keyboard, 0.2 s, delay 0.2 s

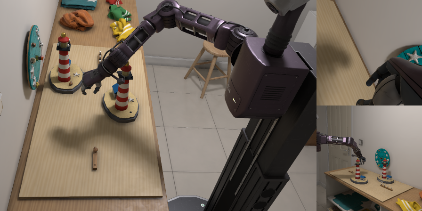R -133 857 1043, -9 97 23, -91 1 -41, 16, tips 12 19 104, 13 59 105, 5 37 62, -8 33 55, -18 33 50. Base. Camera 1032, 11 64 76, 99 -17 0

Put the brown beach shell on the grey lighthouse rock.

> d11 f24 s38 i5 e1 j2 z2
